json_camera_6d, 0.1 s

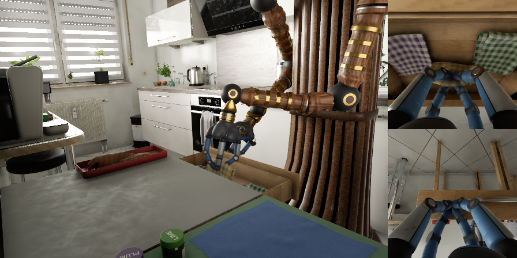R 162 116 1250, -58 76 -30, 3 -35 -94, 4, tips 0 -12 178, 13 0 178, 0 11 178, -13 0 178. L 93 146 1019, -18 98 5, 97 18 -13, 8, tips 0 15 175, 12 2 174, -2 -12 174, -12 0 174. Base. Camera 1100, -5 -97 -22
{"right": {"position": [0.162, 0.116, 1.250], "rotation": [0.817, 0.549, -0.177, 0.030, -0.347, -0.937], "gripper": 0.004, "thumb": [0.000, -0.012, 0.178], "index": [0.013, 0.000, 0.178], "middle": [0.000, 0.011, 0.178], "ring": [-0.013, 0.000, 0.178]}, "left": {"position": [0.093, 0.146, 1.019], "rotation": [0.133, -0.021, 0.991, 0.975, 0.185, -0.127], "gripper": 0.008, "thumb": [0.000, 0.015, 0.175], "index": [0.012, 0.002, 0.174], "middle": [-0.002, -0.012, 0.174], "ring": [-0.012, 0.000, 0.174]}, "base": [0.000, 0.000, 0.000]}

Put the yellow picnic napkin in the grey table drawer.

{"right": {"position": [0.162, 0.116, 1.250], "rotation": [0.817, 0.549, -0.177, 0.030, -0.347, -0.937], "gripper": 0.000, "thumb": [0.000, -0.011, 0.177], "index": [0.010, 0.000, 0.177], "middle": [0.000, 0.009, 0.176], "ring": [-0.010, 0.000, 0.177]}, "left": {"position": [0.099, 0.152, 1.025], "rotation": [0.136, -0.039, 0.990, 0.977, 0.168, -0.128], "gripper": 0.000, "thumb": [0.000, 0.011, 0.173], "index": [0.003, 0.000, 0.169], "middle": [0.000, -0.003, 0.169], "ring": [-0.003, 0.000, 0.169]}, "base": [0.000, 0.000, 0.000]}
